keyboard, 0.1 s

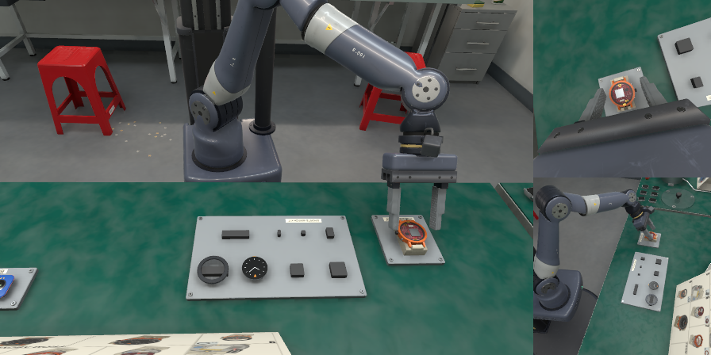R 278 451 382, 2 81 -58, -100 -1 -4, 64. Camera 513, 3 68 73, 100 -4 0

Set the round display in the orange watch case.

> a15 r4 s3 x7
